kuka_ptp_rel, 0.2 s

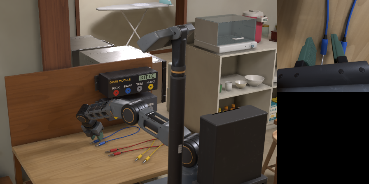R joints -19 68 43 -33 65 91, 705 126 31, 27 -44 -86, -85 -53 1, 34. Torso joints 438. Base. Camera -1197 964 987, 82 -47 -33, -49 -87 0

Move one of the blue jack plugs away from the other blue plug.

PTP_REL {A1 0.10, A2 0.88, A3 -0.21, A4 -0.46, A5 -0.67, A6 0.52}
